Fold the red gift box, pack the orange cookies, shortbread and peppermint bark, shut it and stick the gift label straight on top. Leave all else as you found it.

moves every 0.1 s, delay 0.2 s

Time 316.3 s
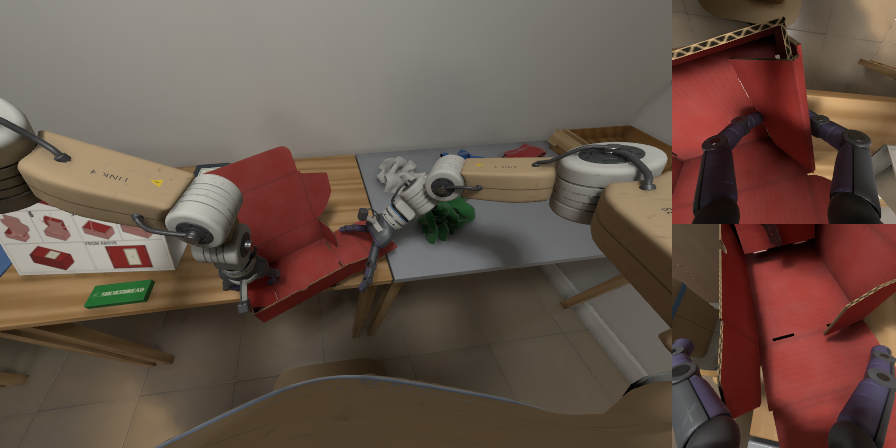C551 R507628326433569473481519596126t500398626i500603629e591551309 L451630308492599514404496472042t500527644i500467647e414529295 E493551

Lt500498500i500507498
Lt500498500i500505499
Lt500499500i500503499
Li500502499
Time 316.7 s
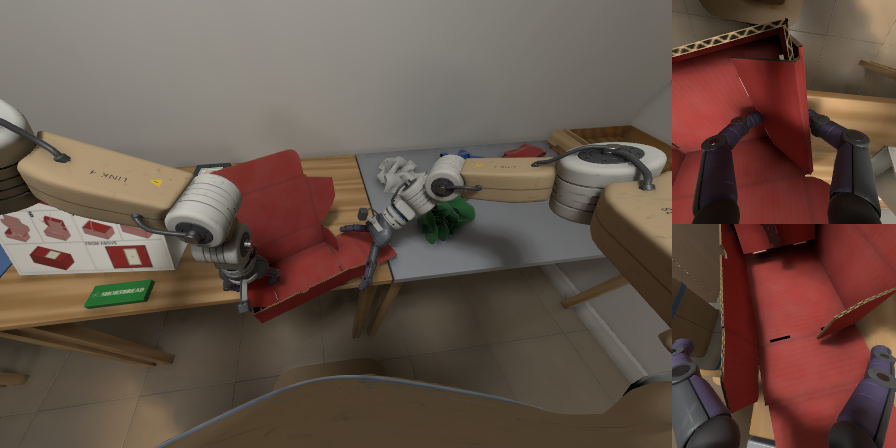C551 R507628326433569473481519596126t500398626i500603629e590551309 L451630308492599514404496472045t500529646i500467647e414530295 E493551

Lt500499500
Li500502499
Lt500499500i500502500
Lt500499500
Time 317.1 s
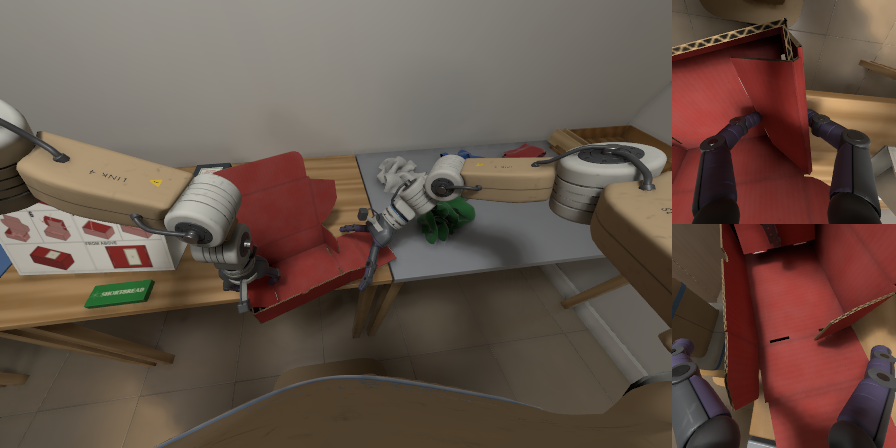C551 R507628326433569473481519596126t500398626i500603629e590551309 L451630308492599514404496472047t500530646i500466646e414530295 E493551

Li500502500
Lt500500499i500502500
Lt500499500
L499500498501498497500t500492498i500513497
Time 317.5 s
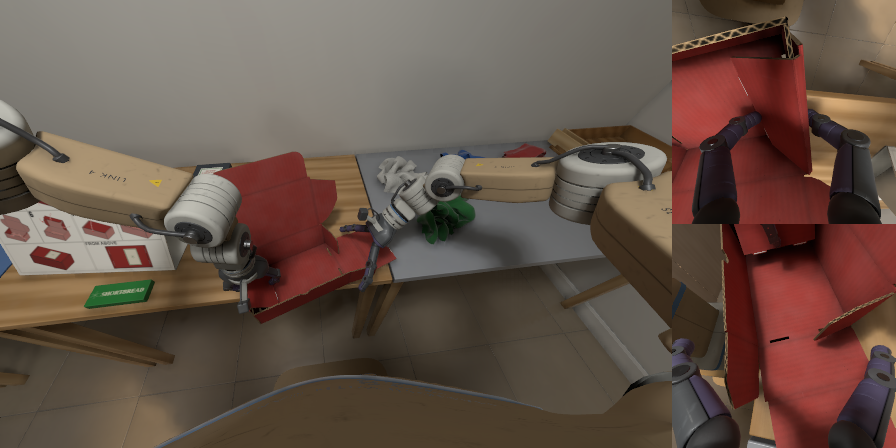C551 R507628326433569473481519596126t500398626i500603629e590551309 L451630308492599514404496472048t500530646i500465647e414530295 E493551

L499502497502495494500t500482495i500527492
L498504497502496494500t500473490i500539485
L497505497501498497500i500531487
L496506497t500474490i500531487
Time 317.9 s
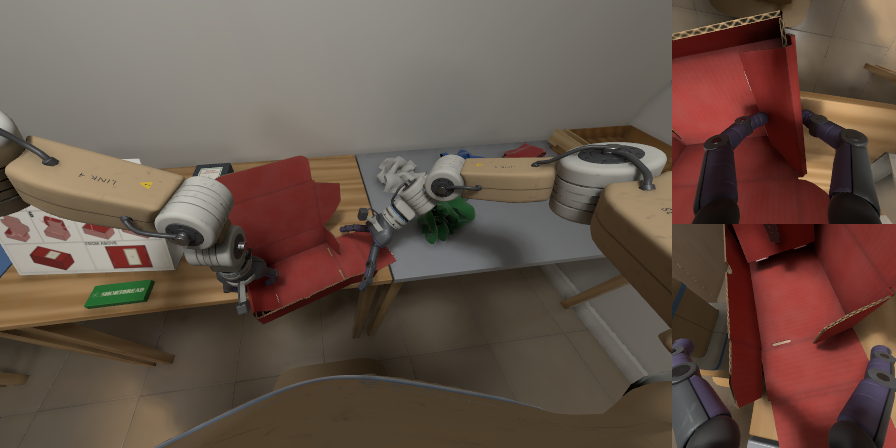C551 R507628326433569473481519596126t500398626i500603629e590551309 L451631308496599516405502468031t500524645i500476644e411530294 E493551

L496507498t500476491i500532487e499504500
L495508498i500533486e499505500
L494509498e499505500
L492511499499501501500
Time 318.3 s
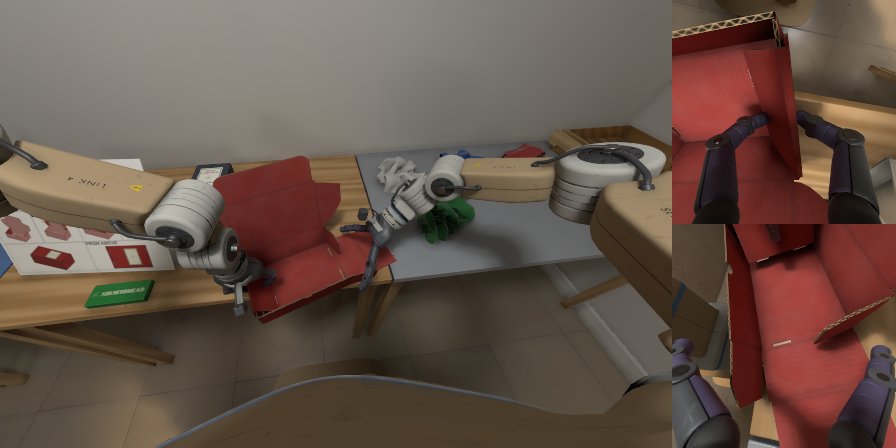C551 R507628326433569473481519596126t500398626i500603629e590551310 L450631308499599517406504467027t500520644i500476644e407531294 E493551

L490511500
L489511501499502502500
L488511503499502503500
L488511506499503503500
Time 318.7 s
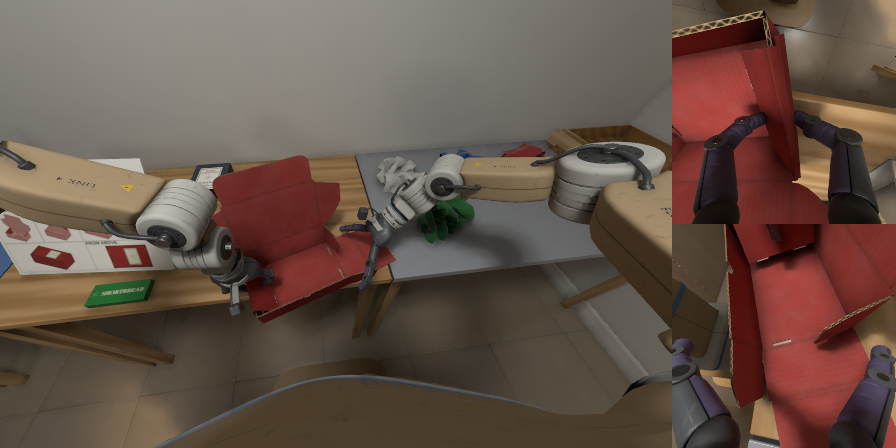C551 R507628327433569473481519596126t500398626i500603629e590551310 L449631308501599517405506469027t500516643i500473644e405531293 E493551

L488511509500503503500
L489510511500504503500
L490510511499505504500
L491510511499505504500
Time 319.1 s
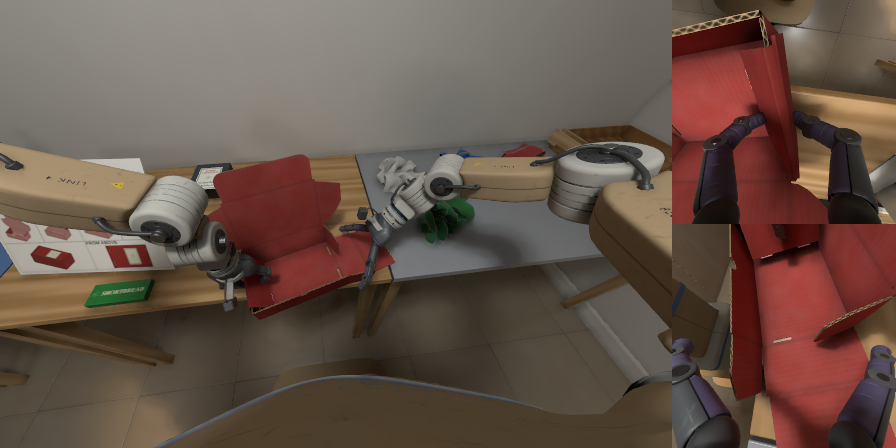C551 R507628327433569473481519596126t500398626i500603629e589551310 L446632311502599517404507474026t500516642i500473644e402531292 E493551

L491510510499505503500
L491510508500504503500
L492510505500503503500
L493510503
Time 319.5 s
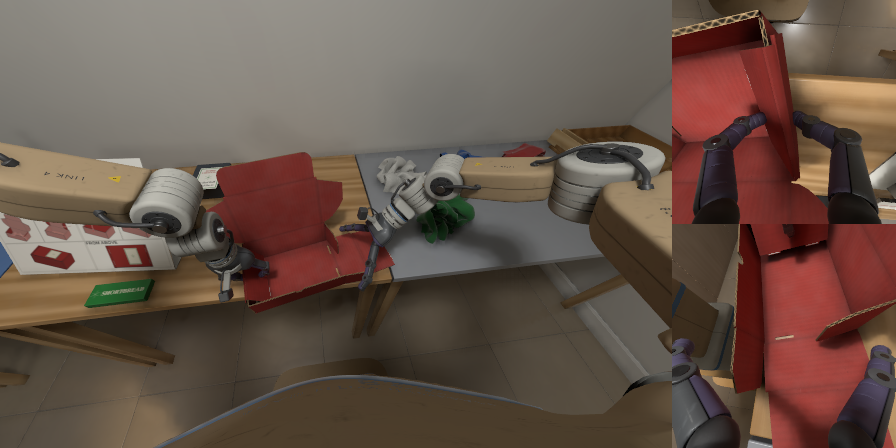C551 R507628327433569473481519596126t500398626i500603629e590551310 L445632315503599516402506481026t500516642i500473644e401531292 E493551

hold
hold
R496498506500501500500 L496507499
R492498512 L497504499
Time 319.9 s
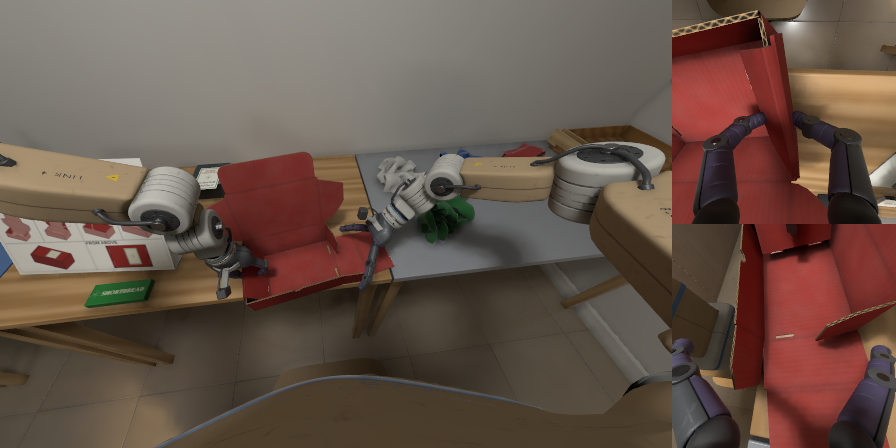C551 R507628327433569473481519596126t500398626i500603629e590551310 L444632317503599517402506483026t500515642i500473644e400531291 E493551

R486498512500502500500 L498502499499500503500
R483499510 L498500498
R482499504500502500500
R485499499500501501500 L498501498
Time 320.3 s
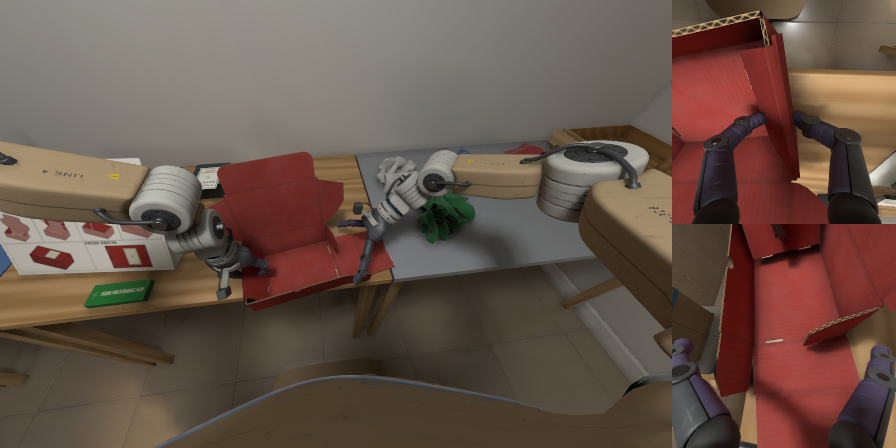C551 R503628331432569474483519597126t500398626i500603629e586551310 L444631316502599516402505483026t500516643i500473645e401530291 E493551

R491498496 L499501498
hold
hold
R500499499
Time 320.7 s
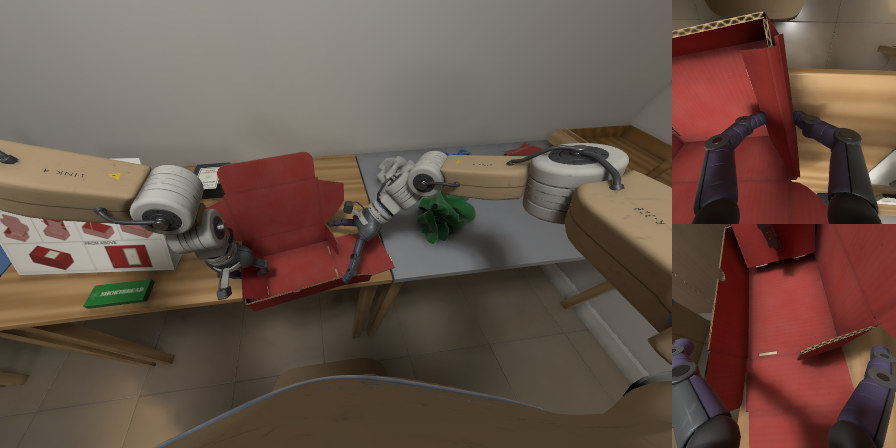C551 R498628331432568475483519597126t500398626i500603629e582553311 L444631316502599516402505482026t500516643i500474645e401530291 E493551

R499499499
R493500498500501501500
R486501496500501502500
R485503495502500501500
R488505496503499499500t500506505i500493504
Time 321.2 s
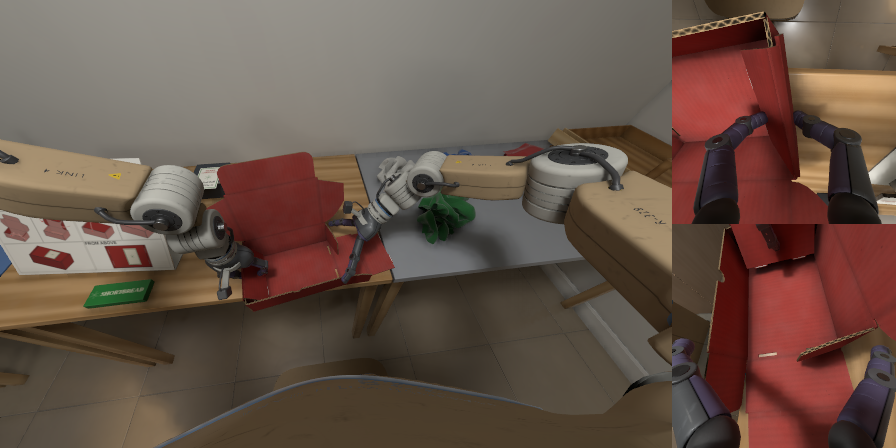C551 R498628331431568475484519597126t500398626i500603629e582553311 L444631316502599516402505482026t500517643i500474645e401530291 E493551

R492505497505498498500t500512510i500486508
R495504498506497498500
R498501498504497498500t500504503i500498502
R499500498503497498500t500512507i500490507
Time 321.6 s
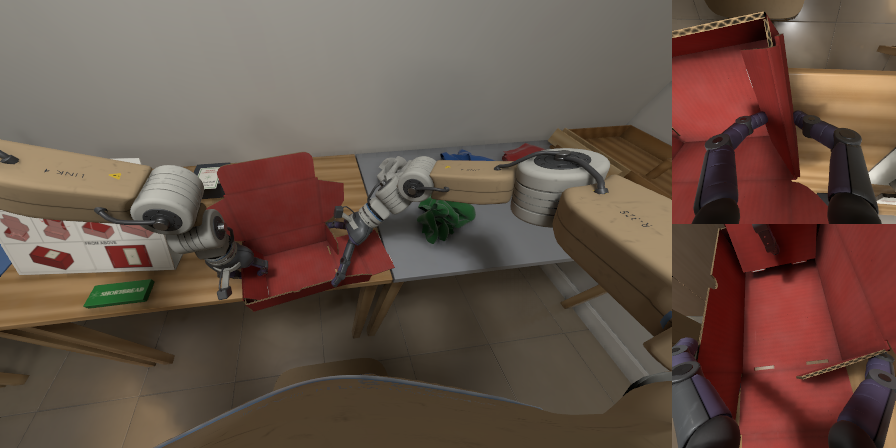C551 R493630330432569477483516597126t500402630i500598631e578555311 L444631316502599516402505482026t500517643i500474645e402530291 E493551

R500500498502497498500t500519511i500478513
R500498499502497498500t500521511i500470516
Rt500520511i500469516
hold
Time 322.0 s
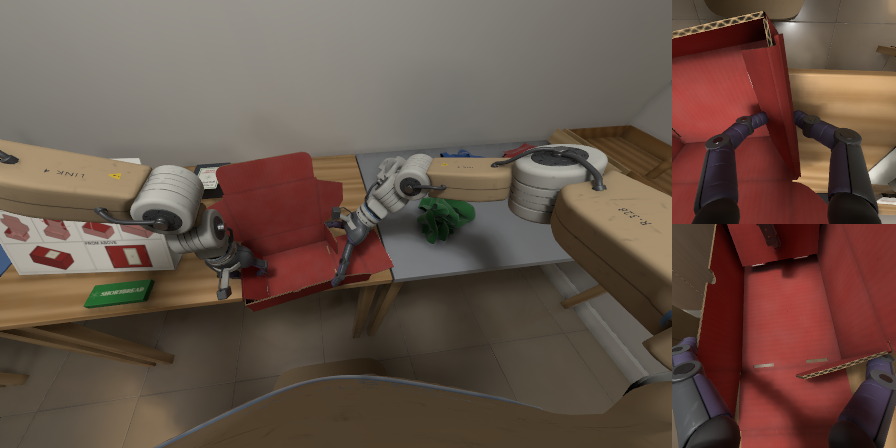C551 R493630330435572477481514597126t500404631i500598631e577553312 L444631316501599516402504482025t500517643i500475645e401530291 E493551

hold
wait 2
Rt500509506i500485509 Lt500490496i500518494
Rt500501500i500500501 Lt500501500i500501500
Rt500498498i500503499 Lt500502500i500498500
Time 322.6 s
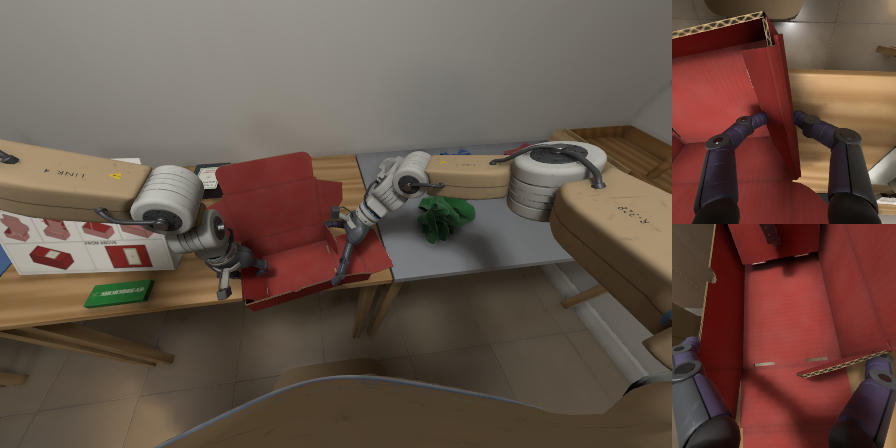C551 R493630330436573476481514597126t500405631i500597632e576553312 L444631315501599516402504482025t500517643i500475645e402530291 E493551

Rt500496497i500503498
hold
hold
R498499499501499501500
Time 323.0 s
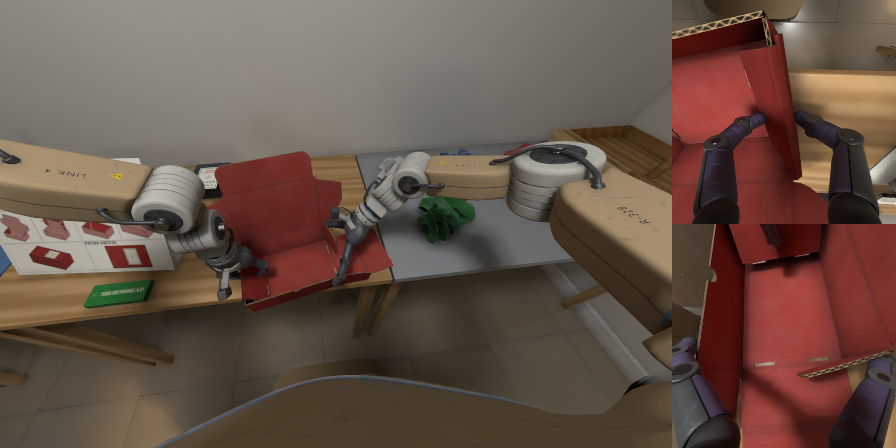C551 R493630330436573476480514597126t500402629i500602629e576553312 L444631315501599516402504482031t500520644i500472645e402530291 E493551

R495501500501498502500i500499501
R493502500t500511509i500500501
R496500498501498499500i500499500
Rt500509507i500498501
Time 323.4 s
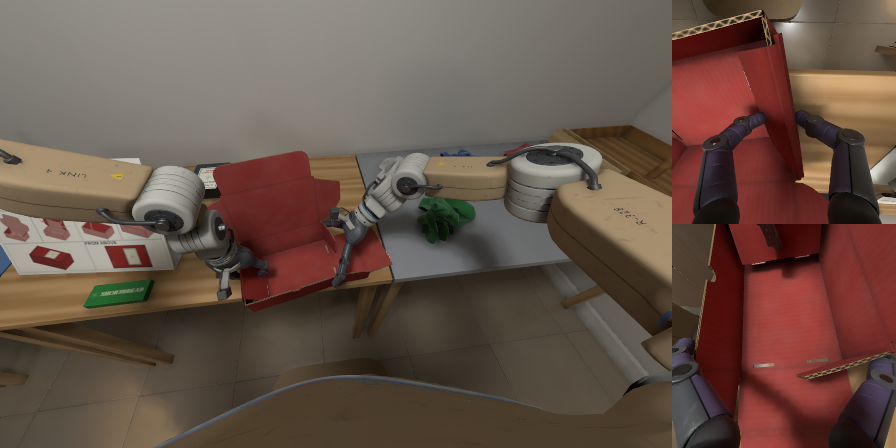C551 R491631331435572476478512597126t500400628i500602628e575553312 L444631315501599516402503482032t500521644i500472645e402530291 E493551

R501498498500499499500t500502500i500489509
R502498497t500500499 Lt500497499
R502498498t500502501i500489508 Li500502500
R502497498
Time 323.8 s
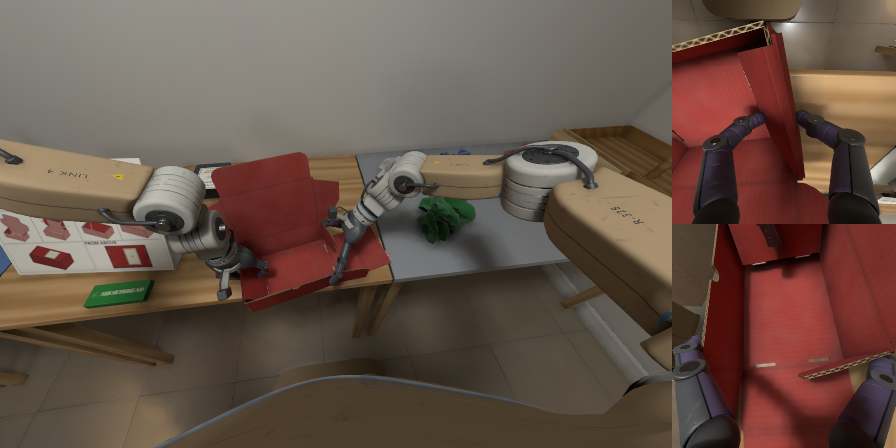C551 R492630331436573475478513597126t500408634i500601629e574553312 L444632315501599516402503482032t500521644i500472645e402530291 E493551

Ri500492505 Lt500497499
Lt500496499
Rt500502501
Ri500495504
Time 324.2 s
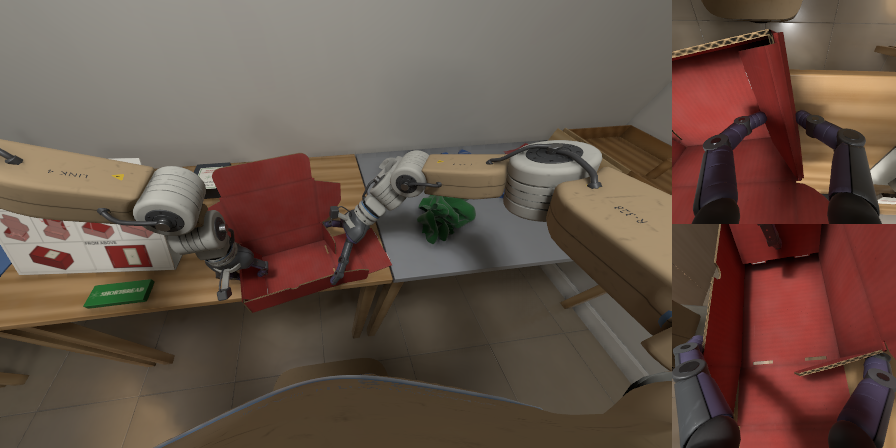C551 R492630331436573476478513597126t500409635i500596633e575552312 L444632315500599516402503483031t500520644i500472645e402530291 E493551

Rt500503502i500493505
Rt500503502i500491505 Lt500496499
Rt500503502i500491506 Li500502500
Rt500503502i500491506
Rt500505503i500490506 Lt500496499
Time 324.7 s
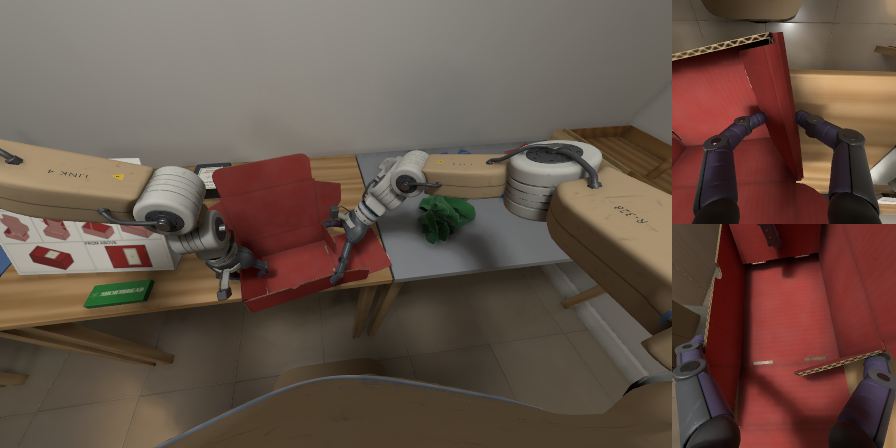C551 R492630331436573476478513597126t500410636i500595634e575552312 L444632315500599516402503483031t500520644i500472645e402530291 E493551

R500499497t500505503i500489506 L500499499
R500499496t500505503i500488507 L499499499
R501499496t500506503i500487507 L499499499t500495499
R501500496t500509505i500483508 Lt500496499
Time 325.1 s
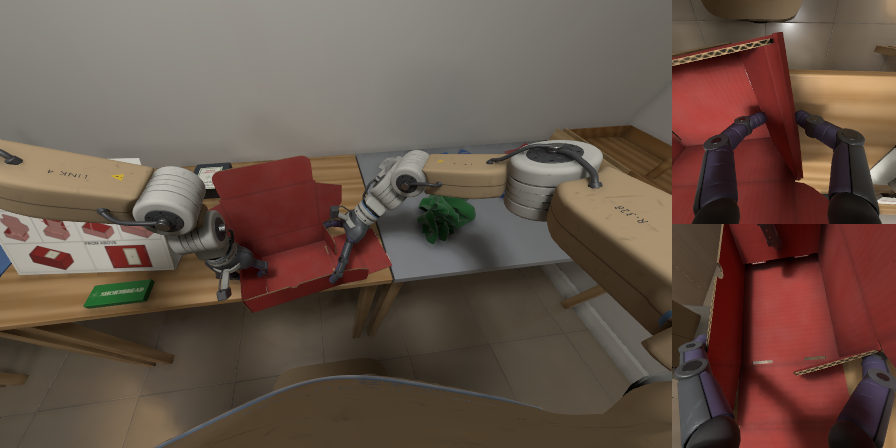C551 R492630331436573476478513597126t500413637i500592635e575552312 L444632315500599516402503483031t500520644i500472646e402530291 E493551

R500500496t500510506i500482508
R500500496t500510505i500483507
Rt500511505i500482507
Rt500512505i500480508
Rt500512505i500478509 Lt500497499
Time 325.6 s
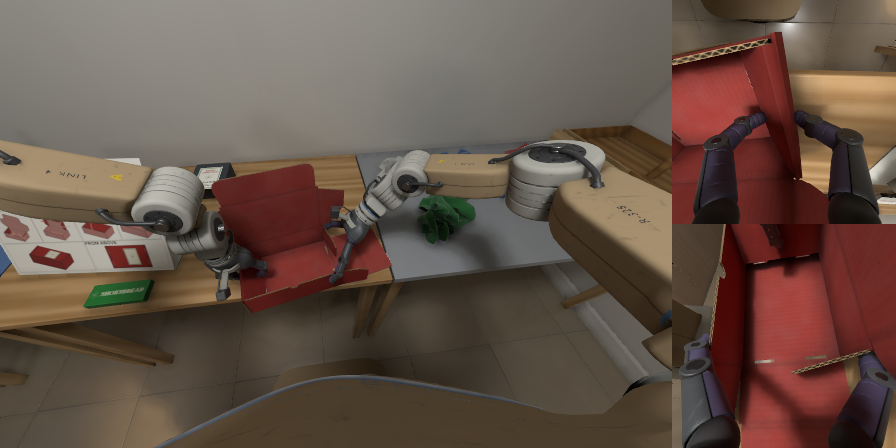C551 R493630330436573475478513597126t500416640i500588637e576552312 L443632315500599516402503483030t500519643i500472646e402530291 E493551

Rt500512506i500477510
Rt500513506i500475510
Rt500514506i500474510 Li500503499
Rt500515506i500472510
Rt500516507i500471511
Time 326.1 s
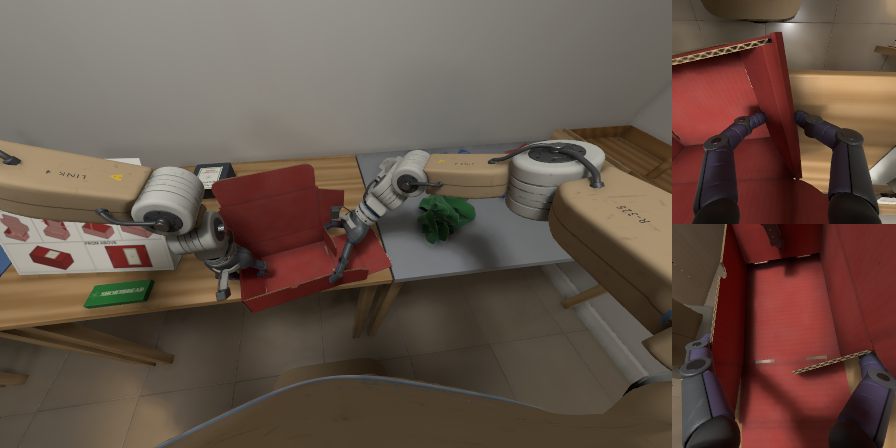C551 R493630330436573475478513597126t500417640i500587637e575552312 L443632315500599516402503483030t500519643i500472646e402530291 E493551

Rt500517507i500469511
Rt500518507i500468511
Rt500519507i500466511 L500499499
R499501496501500500500i500465511 L499499499500501500500
R500501493501502500500t500520507i500463511e504498500 L499499499500502500500
R500501490501504500500t500521508i500462512e509500499 L498499500500504500500i500502500
R500500488501505500500t500522508i500461512 L498499500500506500500
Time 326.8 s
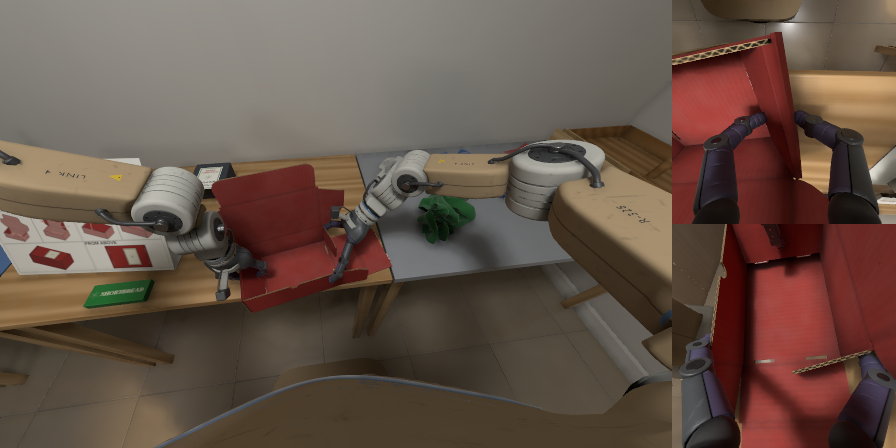C551 R493630330436573475478513597126t500418640i500587637e575552312 L443632315501599516402503483029t500519643i500473645e402530291 E493551

R500501488501505500500 L498498500501506500500
R500501487501506501500 L498499500501506500500t500497498
R500501486500506501500 L498499500500507500500
R500501486500506500500 L499499500500507500500
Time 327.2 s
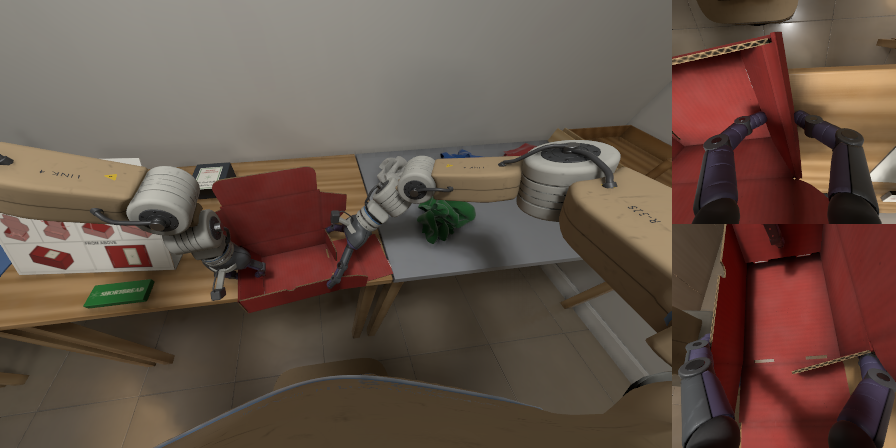C551 R493630327435573480485513598126t500418640i500586637e580552311 L442632315502599516401503490029t500519643i500473646e400530290 E493551

R500500488501505500500 L499499500500506500500
R500500489501505500500 L499498500500505500500e501497500
R499500492 L499498500500503500500
Ri500460512 Li500501499
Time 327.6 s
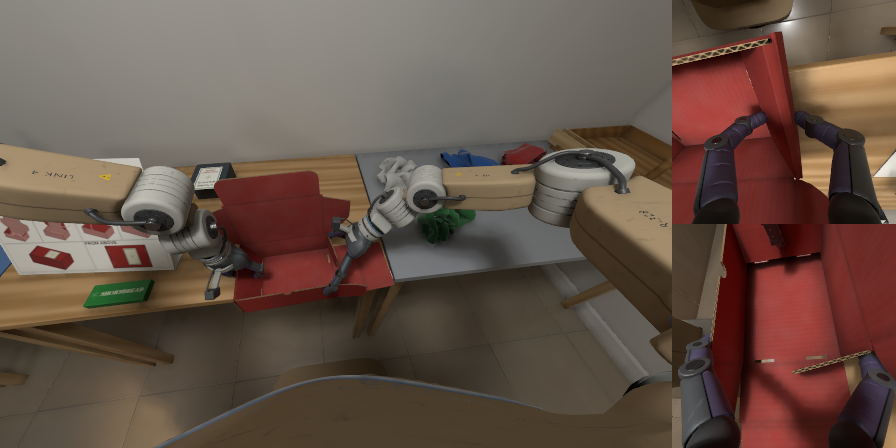C551 R493630323433573486493513599126t500418640i500586637e586554310 L442632316503599516400503499029t500519643i500473646e399530290 E493551

R500500497
R500500497500500500500
hold
Lt500496499
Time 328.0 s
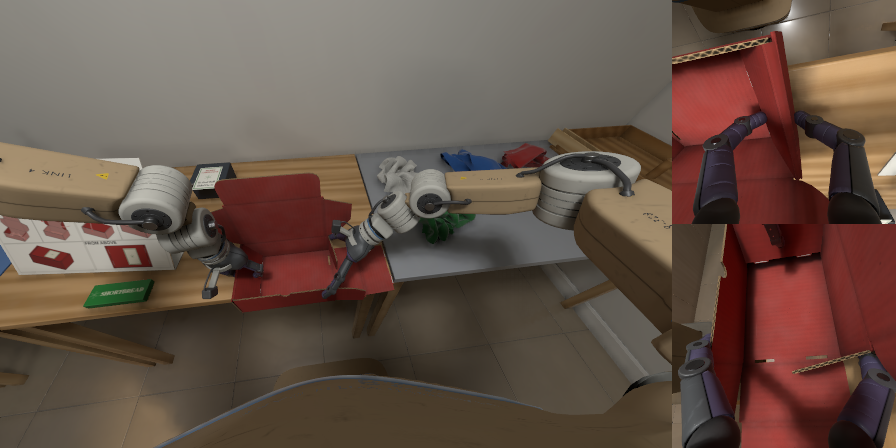C551 R493629321433573488496513599126t500418640i500586637e587555309 L441632316504599516400503502030t500519643i500472645e399529289 E493551

hold
L502498499500496499500t500501502i500505500
L504497499500490499500t500497500i500512498
Rt500521508i500459512 L504498498500488498500t500492498i500517496
L500500498500493498500t500490497i500513497
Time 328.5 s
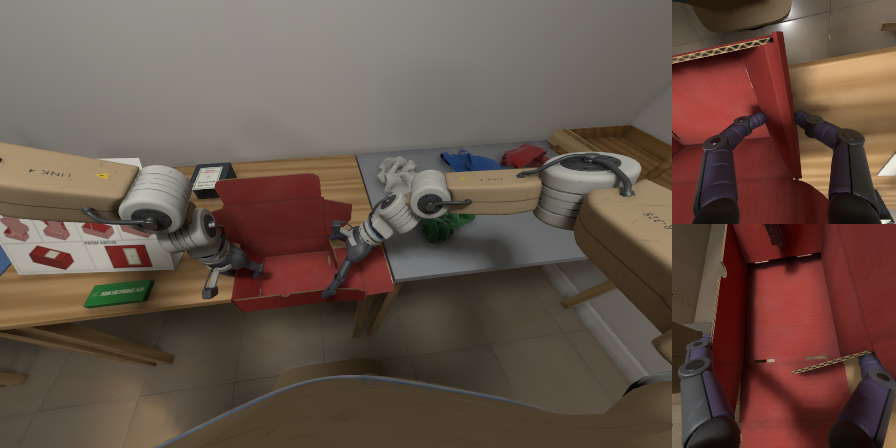C551 R493629321433573488497513599126t500418640i500586637e587555309 L441631316504599516400504500030t500519643i500473645e399529289 E493551

L497501498501498497500t500486496i500510498
L496501498501500496500t500485495i500509498
L496501498501501495500t500487496i500510498
L497502498501501495500i500512497
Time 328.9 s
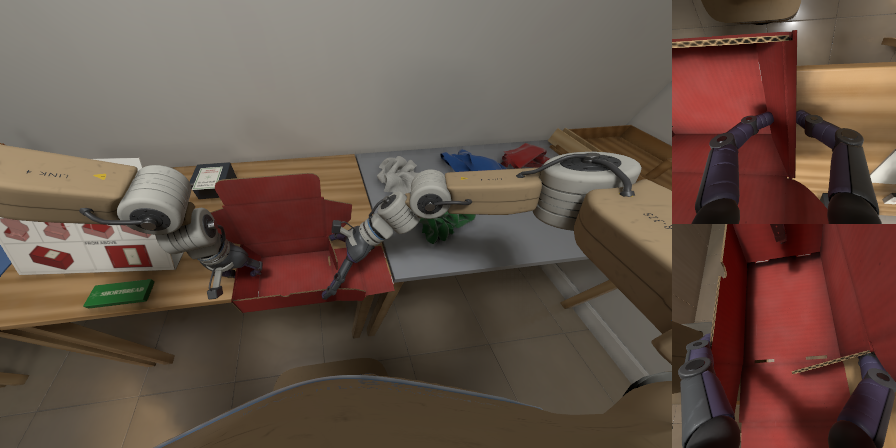C551 R493629321433573488496513599126t500418640i500586637e587555309 L441631316505599516401507489021t500519644i500481644e397530289 E493551

L497502498501501495500t500490497i500513496
L497501498500501495500
L497501498500501496500t500491498i500512496
L498501498
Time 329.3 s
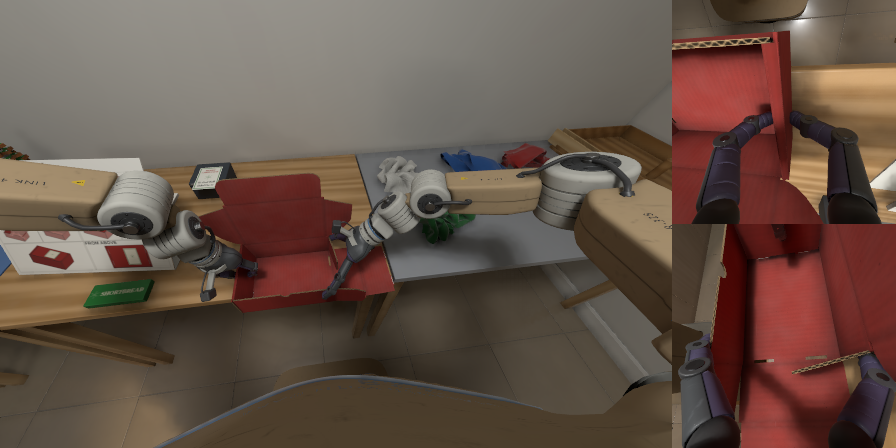C551 R493629321433573488497513599126t500418640i500586637e587555309 L440632316511598518401513490011t500512642i500484645e391531286 E493551

L499500498t500493498i500512496
L500500498t500493498i500512496
hold
Lt500493498i500513495
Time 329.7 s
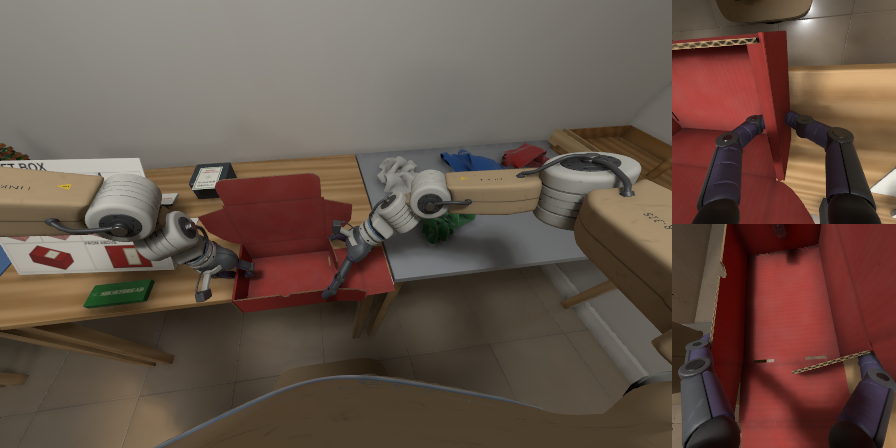C551 R493629321433573488497514599126t500418640i500586637e587555309 L439632316515597518402517491005t500508642i500486645e388532284 E493551

hold
hold
Rt500510504i500480508
Rt500501500i500500501
Rt500498499i500502500
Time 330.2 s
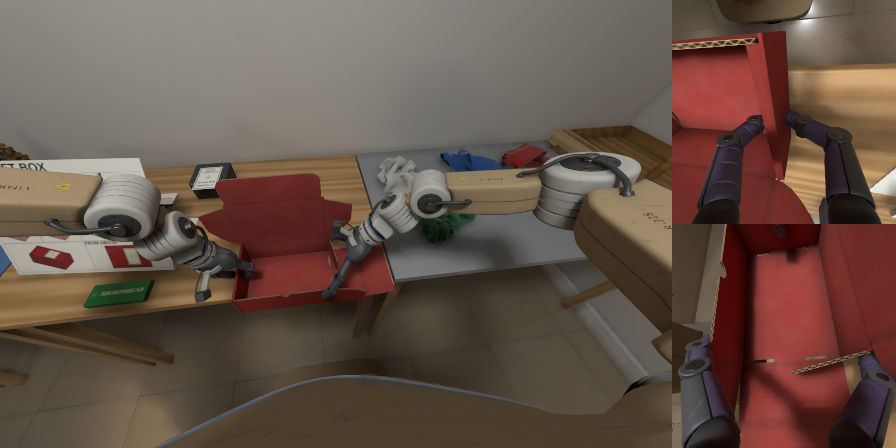C551 R493630321433573488497514599126t500417640i500586637e587555309 L439632316515597518402517491004t500508643i500486645e388532284 E493551

Ri500501500
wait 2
Rt500499499i500499500
hold
Rt500499499
Ri500499501
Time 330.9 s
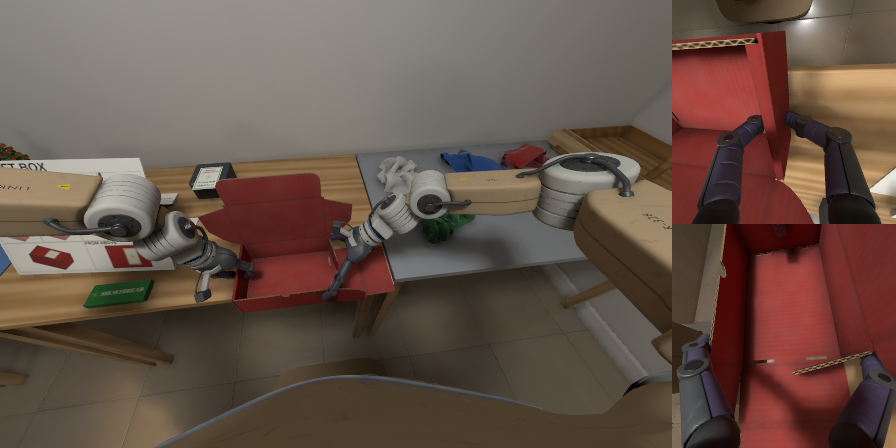C551 R493630321433573488496513599126t500414638i500590635e587555309 L439632316515597518402517491004t500507643i500487645e388532284 E493551

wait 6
Ri500498501
hold
R501500499
Ri500499501
hold
R501499499
Rt500501500
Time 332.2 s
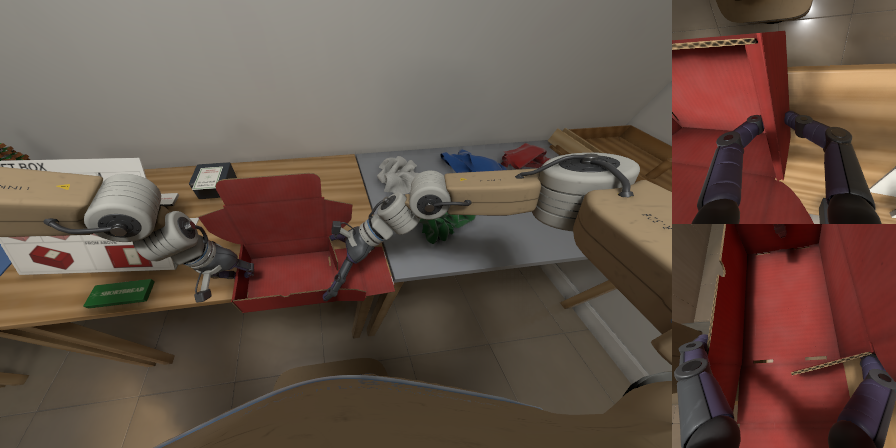C551 R493630321433573488496513599126t500413637i500590636e587555309 L439632316515597518402517491004t500507643i500487645e388532284 E493551

Lt500495498i500511495
Lt500497500i500508497
Rt500501501 Lt500499500i500506497
Li500505498
Lt500499500i500504499
Lt500499500i500503499
Ri500498501
Lt500498500i500504499
hold
hold
Rt500499499i500501500
hold
Rt500499499i500502500 Lt500497499
Ri500501500
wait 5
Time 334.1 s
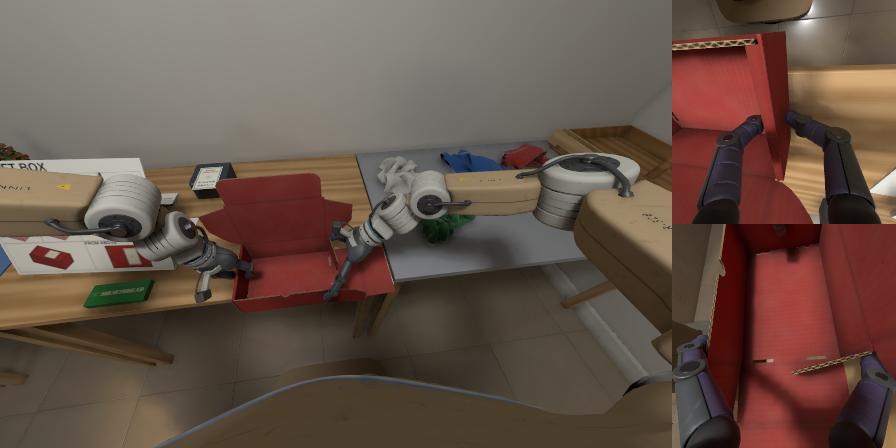C551 R493630321433573488496513599126t500413636i500592636e587555309 L439632316515597518402517491006t500508644i500486645e388532284 E493551

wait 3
Lt500492497i500511496
Lt500485492i500522490
Lt500481489i500529485
L501500499500500501500t500481489
L501500499499500507500i500529485
L502500499498500513500
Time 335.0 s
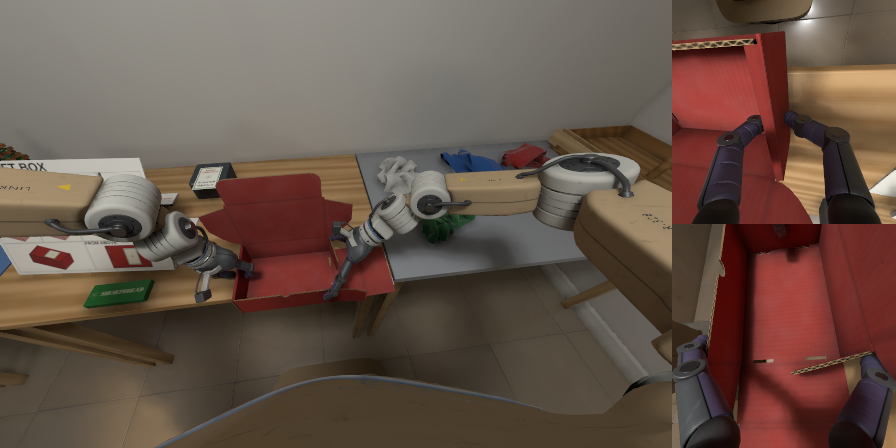C551 R493630321433573488496513599126t500413636i500592636e587555309 L439633315515597518402517491003t500507643i500487645e388532284 E493551

Ri500500499 L503500499498500517500
L503500499498500518500
L502501499498500518500e549496518
Rt500496498i500499501 L502501499498500518500
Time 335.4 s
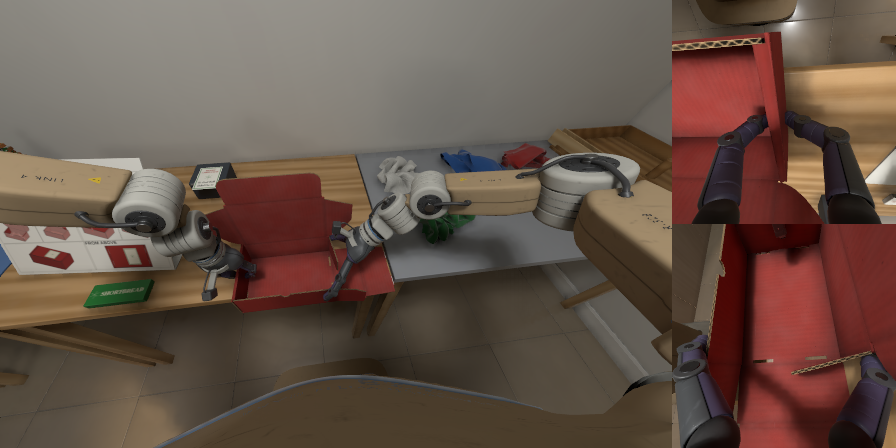C551 R493630321433573488496513599126t500413636i500592636e587555309 L439633316501599516400502491002t500507643i500487645e398530289 E493551

Rt500495497i500499500 L501502499498500518500i500527487
Ri500501500 L500502499498500518500
Rt500497498i500502499 L500502498498500517500t500479488i500525488
Rt500498499 L499503498499500515500
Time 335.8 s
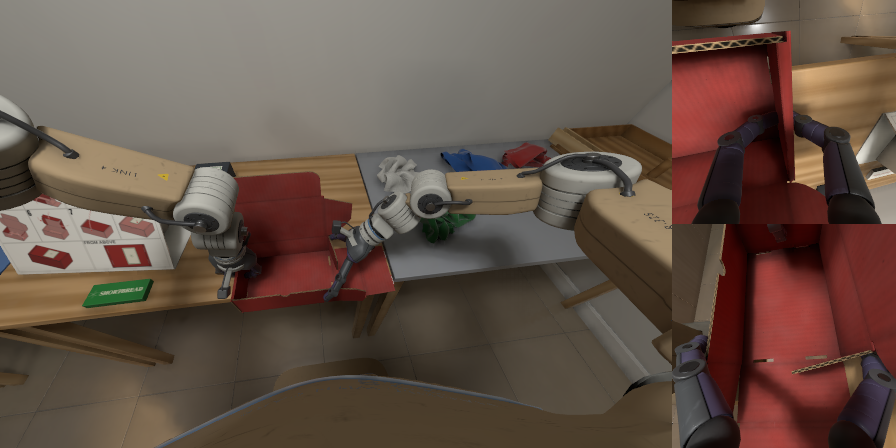C551 R493629321433573488496513599126t500410635i500591635e587555309 L439632316477597513403478492003t500508644i500489644e417529295 E493551

Rt500498499i500502499 L499502498499500510500
Li500524489
Rt500499499i500501499 L497502498500500502500
hold
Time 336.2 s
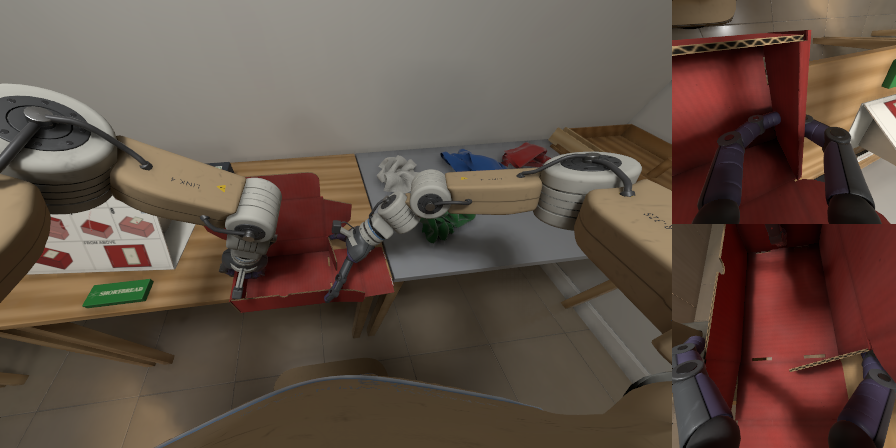C551 R493629321433573488496513599126t500406633i500593634e586555309 L439632316460591511408461492004t500510646i500489643e431531297 E493551

L497502498500499500500t500478487i500520492
L497500498502497494500t500481489i500515495
L497498497504495486500t500484491i500511497
L497498497503497481500t500485492i500509498
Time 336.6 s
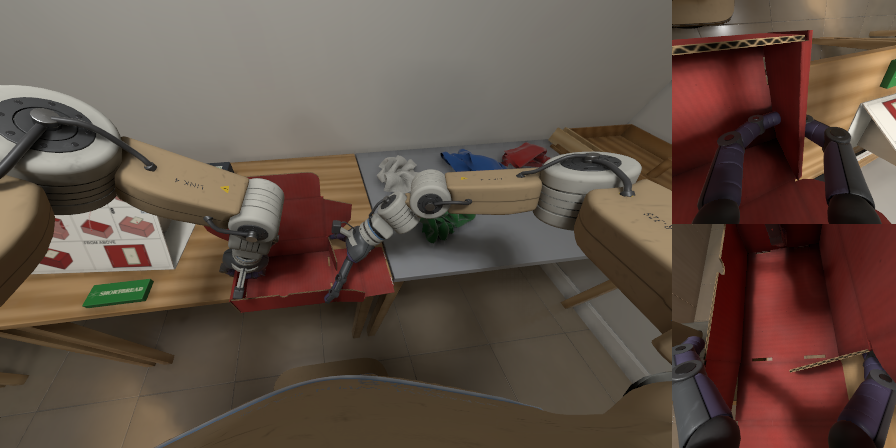C551 R493629321433573488496513599126t500406632i500594634e586555309 L439632316460591511408461491004t500510646i500489643e431532297 E493551

L497499498502500481500t500487494i500508499
L497499499502503481500t500489494i500507499e449497487
L497499498502503481500t500490495i500507499
L497500499502503481500t500491495
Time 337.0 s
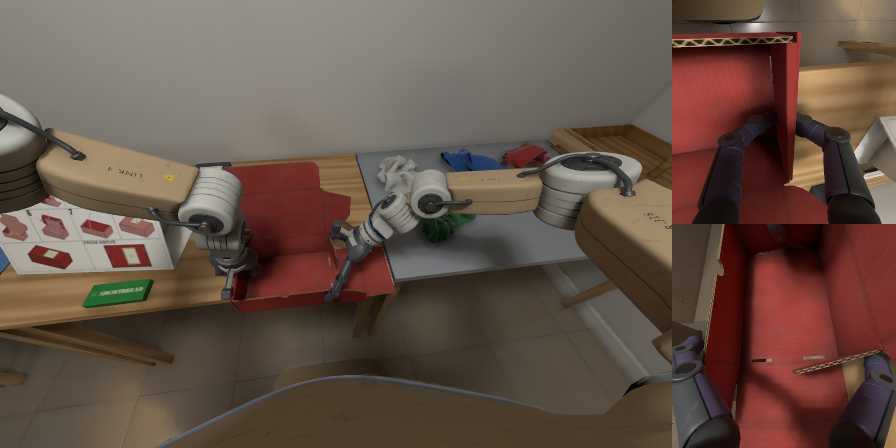C551 R493629321433573488496513599126t500405632i500594633e587555309 L439632315481597514402483487004t500508645i500488645e413529294 E493551

Ri500501500 L498500499502503481500
L498500499502503482500t500492496i500508497
L498500499502502485500
L499500499502501492500
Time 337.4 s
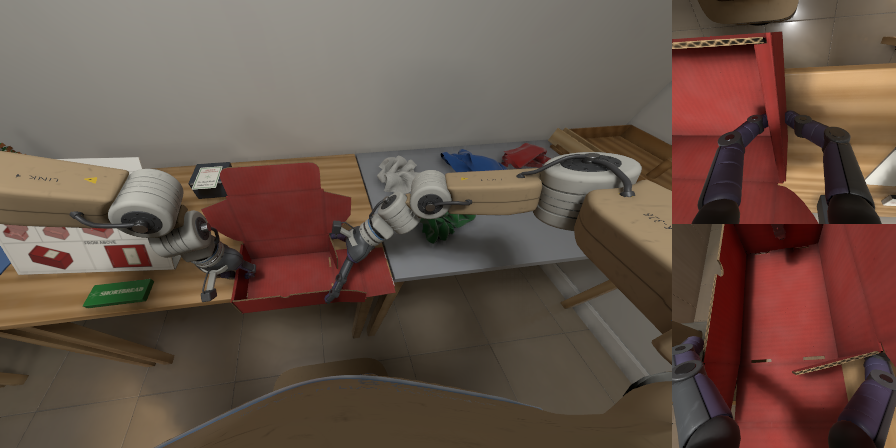C551 R493630321433573488496513599126t500405632i500595633e587555309 L439632315508598517401510491004t500507644i500486646e393530287 E493551

Ri500498501 L500499499501501497500t500494497
Li500510496
hold
Ri500498501
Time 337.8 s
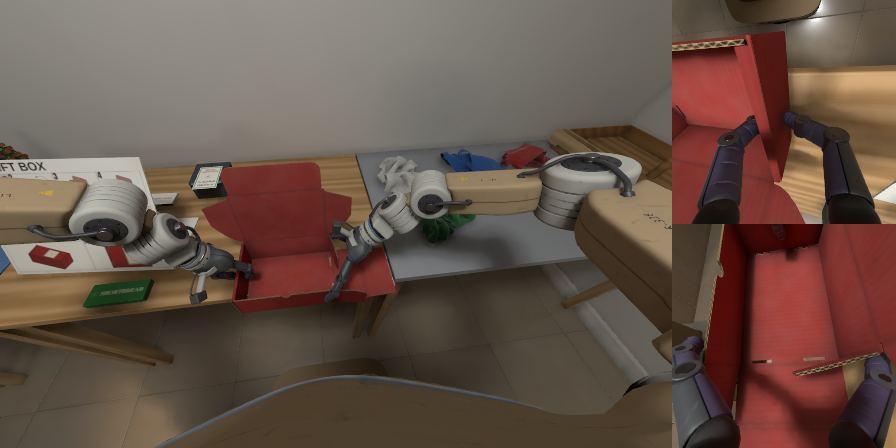C551 R493630321433573488496513599126t500405632i500596633e587555309 L439632315522596518403523493004t500506643i500485647e384533281 E493551

L500499499
R503497499498501502500
R508495501495503504500
R515492503492503505500t500511508
R522490505492502506500t500511509i500501500
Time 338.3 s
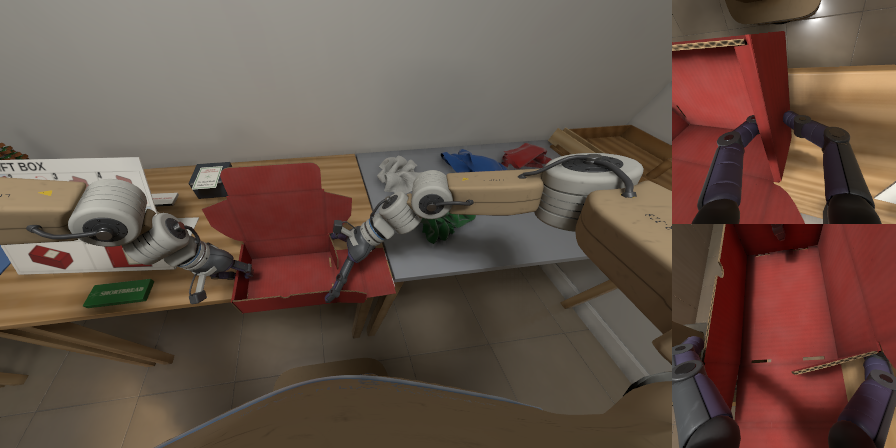C551 R494629321431572487497515599126t500405632i500594634e588555309 L439632315522596518403523494004t500506643i500485646e384533281 E493551

R524490508492500509500t500510508
R521491512492498512500t500499499i500499501
R515494512494498512500t500502500i500488506
R509497509497500509500t500504503i500496502
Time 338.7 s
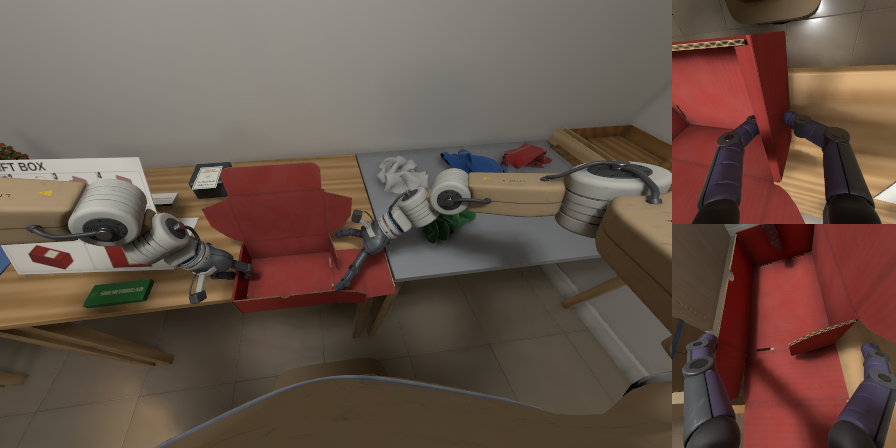C551 R501625324424562481497526597126t500416641i500595634e595556306 L439632315522596518403523494004t500506643i500485646e384533281 E493551

R505499507500501508500t500510506i500490507
R504501505502502507500t500509506i500491507
R504504504507503507500t500509503i500489507
R503508503513503507500t500507502i500487507
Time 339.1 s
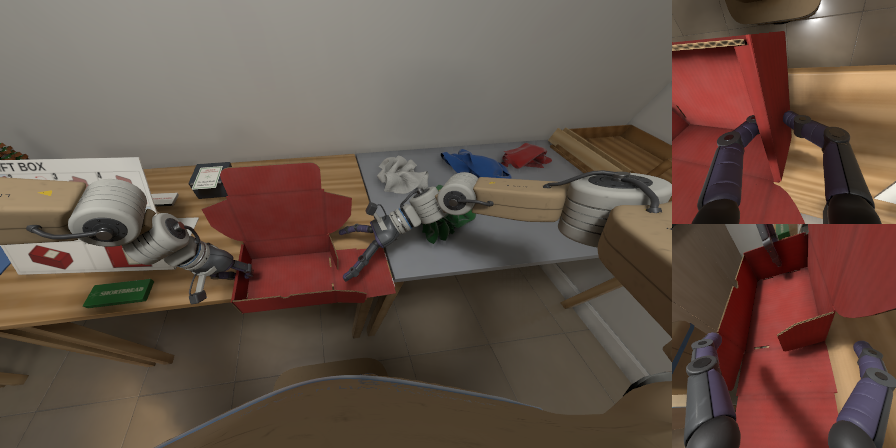C551 R505624328417551479493529596126t500421643i500587639e598559304 L439632315522596518403523494004t500506643i500485646e384533281 E493551

R501511502518502507500t500506501i500487504e508511490
R500513502522502507500t500502500i500489502e506513490
R498513503524501507500t500502500i500487501
R493513503523501506500t500504500i500489500
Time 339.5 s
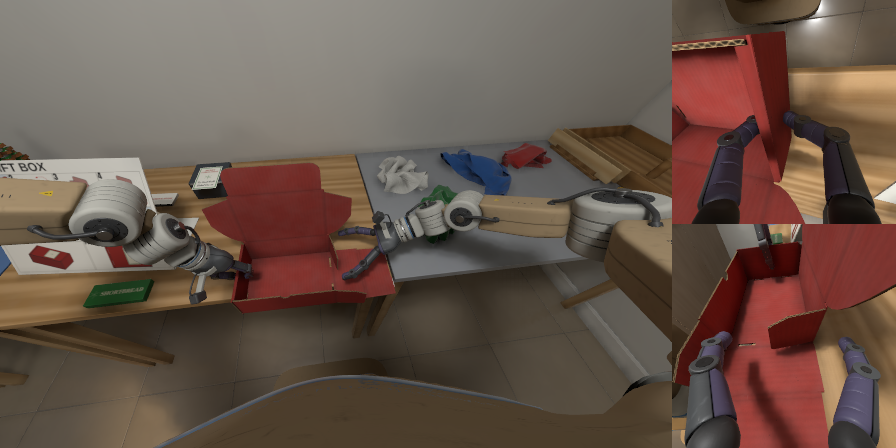C551 R505629330412546491494509599124t500430646i500571646e601564301 L439633315522596518403523494004t500506643i500485646e384534281 E493551

R487509502519500505500t500510500i500495500
R482503499510498502500t500509500i500496500 Lt500495498
R479500497503499501500t500507502i500485502
R476499495501504500500t500499500i500498500
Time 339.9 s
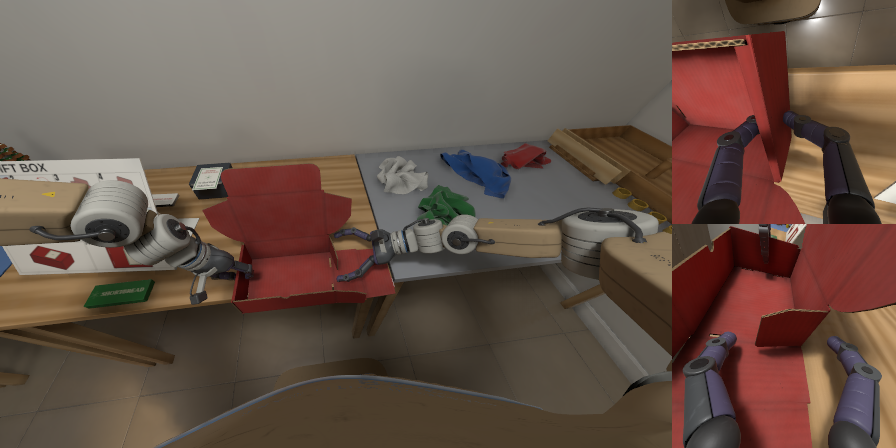C551 R502634332408540503494480598106t500437647i500560647e601570297 L439633315522596518403523494004t500506643i500485646e384534281 E493551

R480500494503509500500t500500499
R486501495507512500500t500500499i500504499
R493503497509510501500t500509501i500485500
R497504499510507501500t500501500i500501500
